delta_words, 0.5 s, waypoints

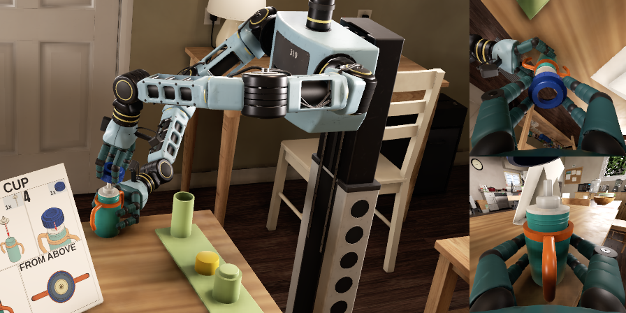R -200 915 1547, -44 11 -89, -90 -1 44, 51, tips 19 -34 130, 19 34 131, -19 34 131, -19 -34 131. L -194 789 1537, -17 98 8, -21 4 -98, 43, tips 19 29 131, 19 -30 131, -19 -30 131, -19 30 131. Base. Camera 965, 5 43 90, 99 -12 0

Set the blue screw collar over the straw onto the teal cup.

R right 0 tipaway 0 close 14t500524494i500461486m500460485r500539485 L left 13 down 10 away 8 ccw 5 tipleft 2 close 15t500491498i500515496m500515496r500484496 B500500500
